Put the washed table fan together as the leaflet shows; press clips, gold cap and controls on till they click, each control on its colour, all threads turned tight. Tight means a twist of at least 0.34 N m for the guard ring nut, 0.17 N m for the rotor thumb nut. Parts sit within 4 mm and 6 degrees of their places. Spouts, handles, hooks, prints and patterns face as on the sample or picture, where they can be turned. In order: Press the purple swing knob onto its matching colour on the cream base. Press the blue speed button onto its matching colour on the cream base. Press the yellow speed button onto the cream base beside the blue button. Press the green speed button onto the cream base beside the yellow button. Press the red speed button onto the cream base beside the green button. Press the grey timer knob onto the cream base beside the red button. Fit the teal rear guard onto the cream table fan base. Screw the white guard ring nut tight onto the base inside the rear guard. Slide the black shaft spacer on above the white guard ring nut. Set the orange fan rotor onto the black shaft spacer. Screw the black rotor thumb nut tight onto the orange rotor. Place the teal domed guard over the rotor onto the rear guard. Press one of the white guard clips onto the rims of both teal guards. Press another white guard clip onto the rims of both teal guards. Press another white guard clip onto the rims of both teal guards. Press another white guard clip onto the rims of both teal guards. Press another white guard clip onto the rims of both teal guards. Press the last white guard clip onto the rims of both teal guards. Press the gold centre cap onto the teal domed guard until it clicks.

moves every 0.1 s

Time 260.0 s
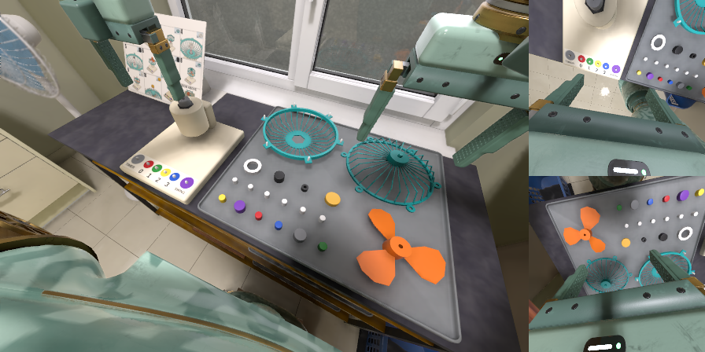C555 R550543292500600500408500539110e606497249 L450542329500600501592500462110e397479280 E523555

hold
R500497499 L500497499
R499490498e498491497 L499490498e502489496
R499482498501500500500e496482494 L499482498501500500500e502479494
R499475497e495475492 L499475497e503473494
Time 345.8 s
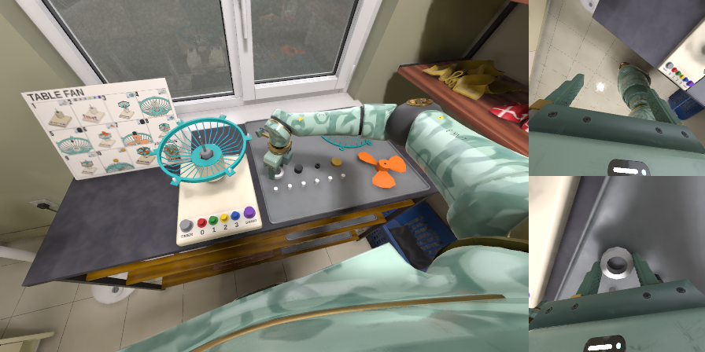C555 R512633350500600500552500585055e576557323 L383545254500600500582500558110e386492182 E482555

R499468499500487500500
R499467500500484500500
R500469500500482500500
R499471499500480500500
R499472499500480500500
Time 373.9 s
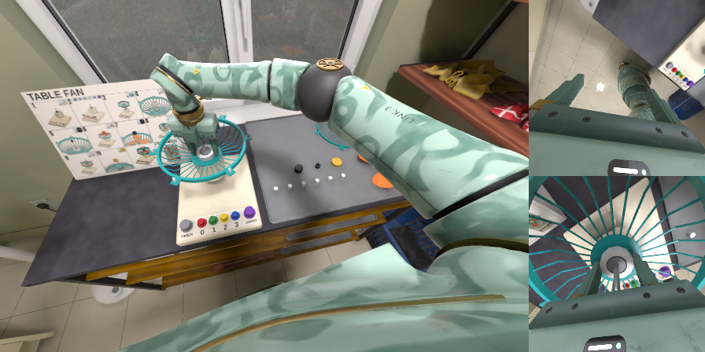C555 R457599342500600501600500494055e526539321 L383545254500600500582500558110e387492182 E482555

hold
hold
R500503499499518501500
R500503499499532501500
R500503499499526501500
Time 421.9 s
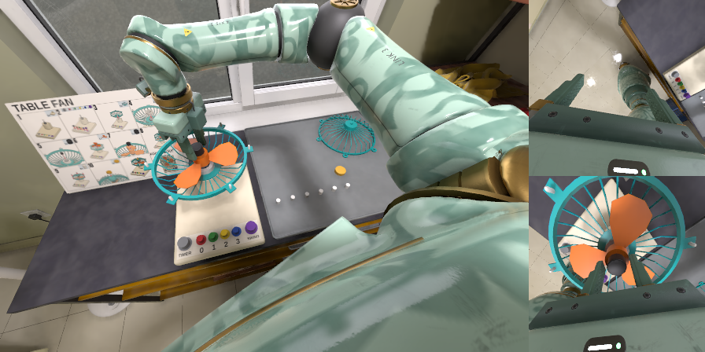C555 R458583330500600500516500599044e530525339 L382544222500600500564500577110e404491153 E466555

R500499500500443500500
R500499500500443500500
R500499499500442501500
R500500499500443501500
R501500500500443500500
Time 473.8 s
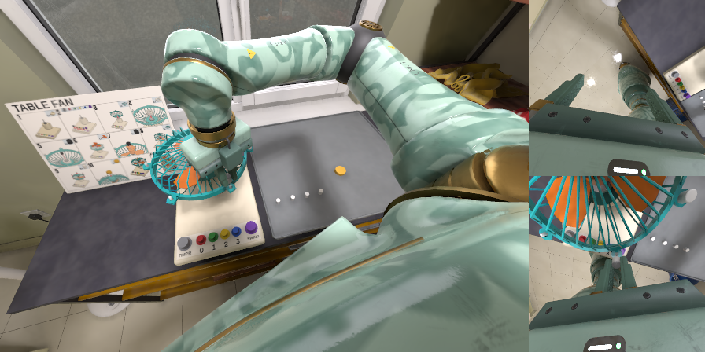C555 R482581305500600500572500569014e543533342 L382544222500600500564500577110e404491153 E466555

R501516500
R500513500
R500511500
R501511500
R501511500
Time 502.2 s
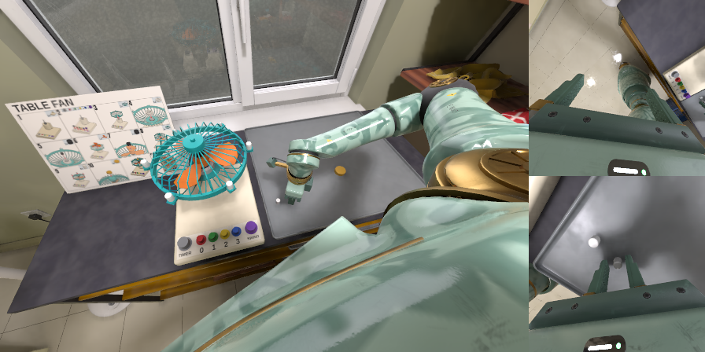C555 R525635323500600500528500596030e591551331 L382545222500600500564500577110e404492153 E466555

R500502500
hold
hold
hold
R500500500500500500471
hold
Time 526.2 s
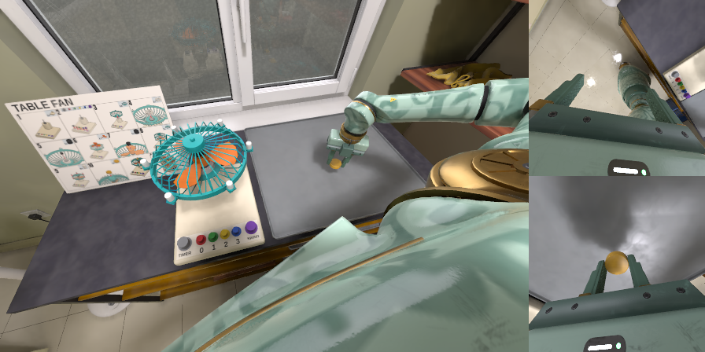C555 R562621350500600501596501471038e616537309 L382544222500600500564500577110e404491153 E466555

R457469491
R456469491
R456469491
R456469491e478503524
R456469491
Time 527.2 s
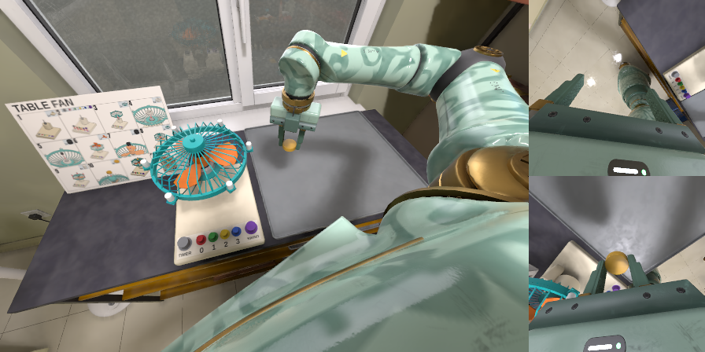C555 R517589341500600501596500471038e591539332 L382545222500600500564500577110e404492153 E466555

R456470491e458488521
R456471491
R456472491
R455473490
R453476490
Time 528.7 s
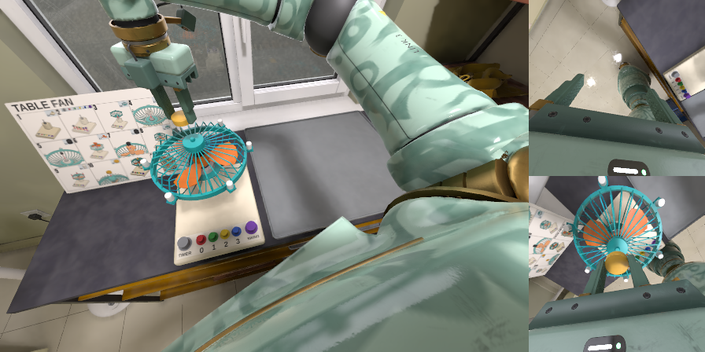C555 R458558329500600501596500471038e528519337 L382544222500600500564500577110e404491153 E466555

R500500500
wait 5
R501499500
hold
hold
hold
R501504500
R501510500
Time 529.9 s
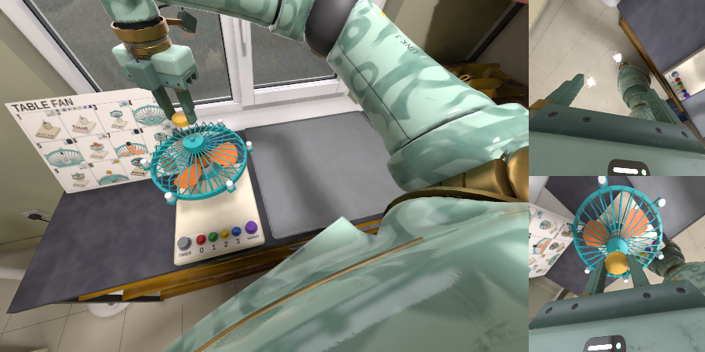C555 R458559329500600501596500471038e528520337 L382544222500600500564500577110e404491153 E466555

R501519500
R501524500
R502525500
R501522500
R501517500
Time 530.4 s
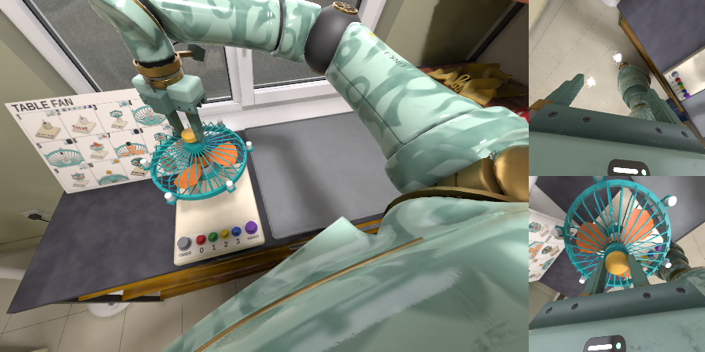C555 R458571329500600501596500471038e529527339 L382544222500600500564500577110e404491153 E466555

R500514500
R500512499
R501514499
R501517499
R501518499
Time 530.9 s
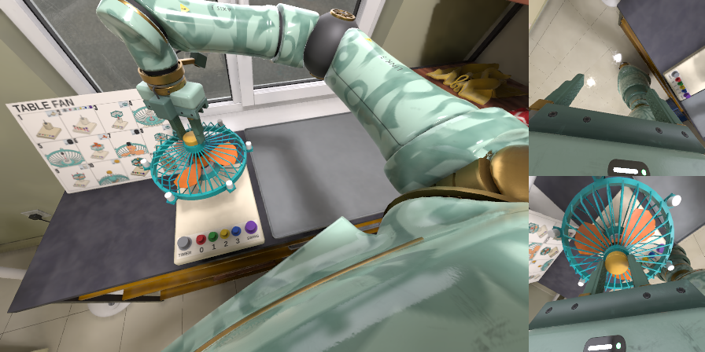C555 R458573330499600501596501471038e529529340 L382545223500600500564500577110e404492154 E466555

R501519499
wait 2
R501508499
R501499499
R501497499
R501496499
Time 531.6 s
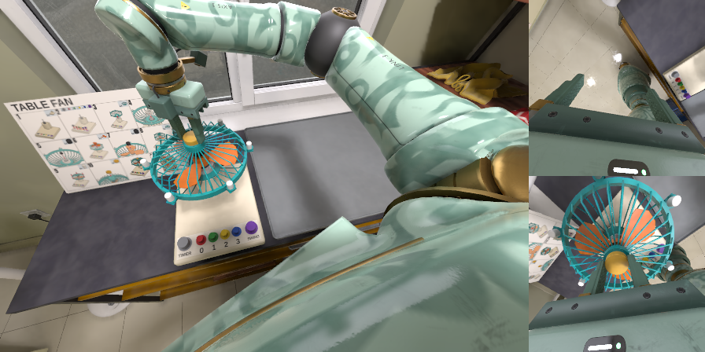C555 R458572329499600501596501471038e529529339 L382544222500600500564500577110e404491153 E466555

hold
hold
hold
R500496499499500500510
hold
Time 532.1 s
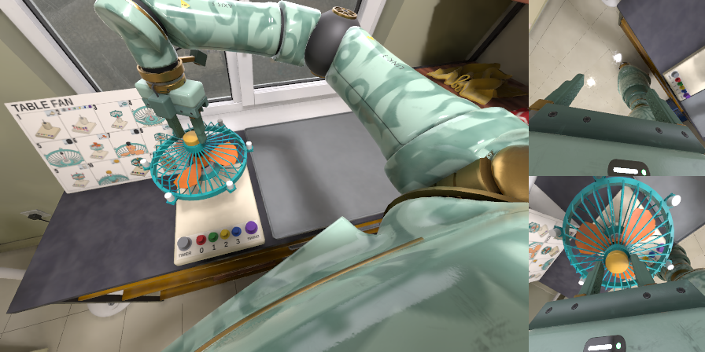C555 R458571329499600501596501471048e529529339 L382544222500600500564500577110e404491153 E466555

R501499499
R501501500500500499500
hold
hold
hold
R500494500
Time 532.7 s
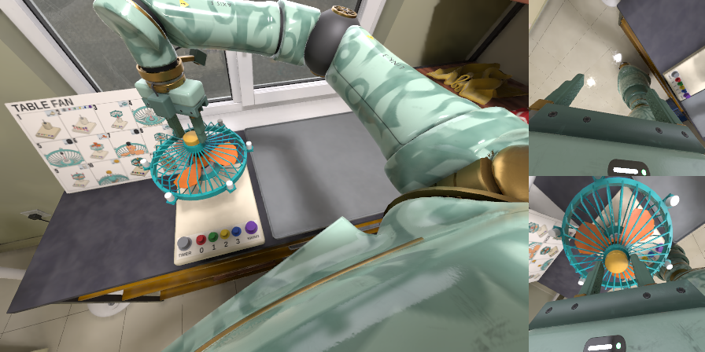C555 R458571329500600501596500471048e529528339 L382544222500600500564500577110e404491153 E466555

R500486500
R500475499
R501466499
R501461499
R500462500
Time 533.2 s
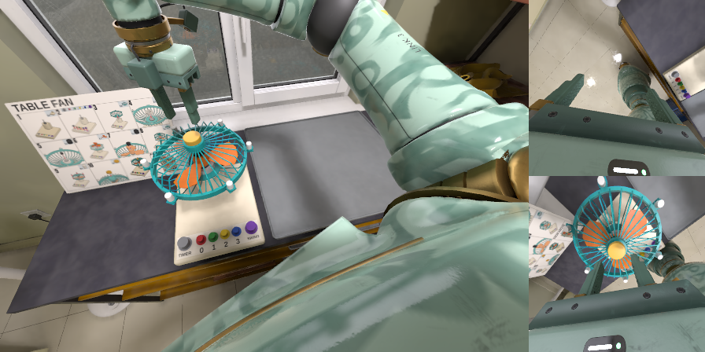C555 R458556329500600501596501471048e529519337 L382544222500600500564500577110e404491153 E466555

R500471500
R500480500
R501490500
hold
hold
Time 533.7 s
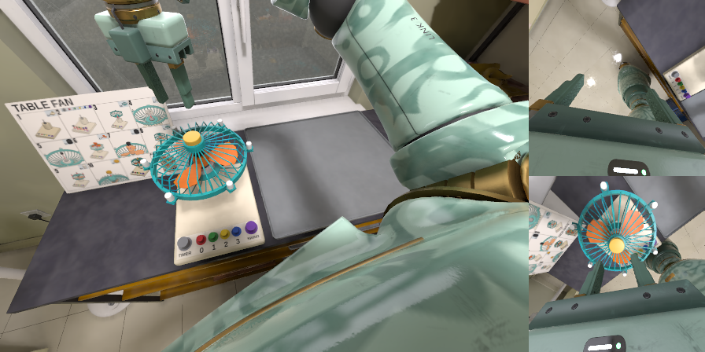C555 R458549329500600501596500471048e528513336 L382544222500600500564500577110e404491153 E466555

hold
hold
hold
hold
hold
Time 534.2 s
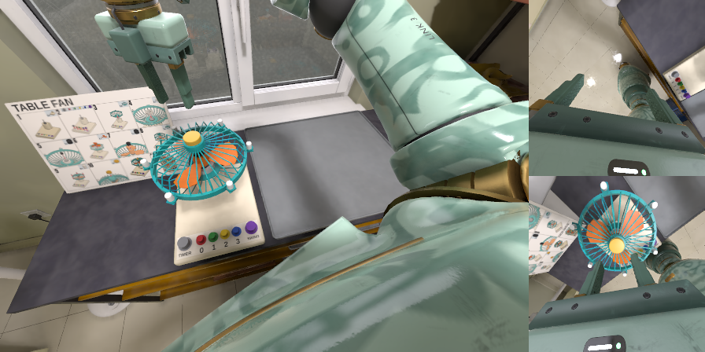C555 R458549329500600501596500471048e528513336 L382544222500600500564500577110e404491153 E466555

hold
hold
hold
hold
hold
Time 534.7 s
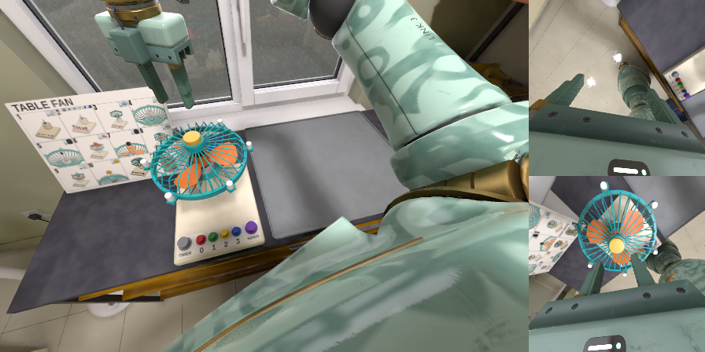C555 R458549329500600501596500471048e528513336 L382544222500600500564500577110e404491153 E466555

done
